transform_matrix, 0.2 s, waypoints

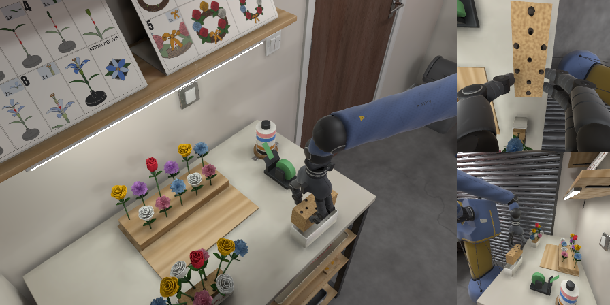R 688 -141 164, 1 1 -100, -99 -17 -1, 50, tips 0 -46 176, 15 27 178, -15 27 178. Base. Camera 176 380 1156, 62 -31 -72, -50 -86 -6
matrix: 0.171 -0.985 0.005 0.688 -0.985 -0.171 0.008 -0.141 -0.007 -0.007 -1.000 0.164; gripper: 0.050; thumb: 0.000 -0.046 0.176; index: 0.015 0.027 0.178; middle: -0.015 0.027 0.178
base: 0.000 0.000 0.000

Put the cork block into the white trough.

matrix: 0.174 -0.985 -0.001 0.686 -0.985 -0.174 0.001 -0.142 -0.001 0.001 -1.000 0.159; gripper: 0.035; thumb: 0.000 -0.021 0.171; index: 0.015 0.007 0.172; middle: -0.015 0.008 0.172
base: 0.000 0.000 -0.001
